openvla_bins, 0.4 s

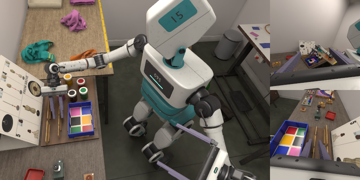R -419 142 1068, 6 99 16, -98 10 -20, 30. L 118 185 656, -85 -43 30, 49 -85 20, 128. Base. Camera 1042, 10 -60 -79

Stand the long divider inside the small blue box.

129 145 129 128 128 128 60 128 128 128 128 128 128 255 128 128 128
